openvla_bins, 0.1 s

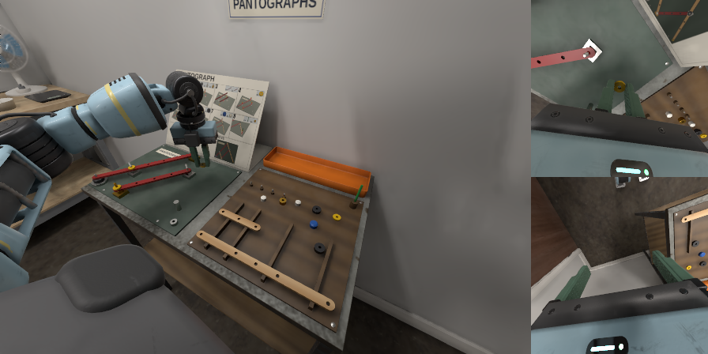R 301 141 121, 0 78 63, -83 -36 44, 110. L -191 -45 590, 0 78 62, 100 -4 5, 19. Base. Head 34 39. Camera 414, 0 -78 -63

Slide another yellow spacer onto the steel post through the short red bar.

128 128 128 128 128 128 255 116 126 130 128 128 128 1 128 128 128 128 128
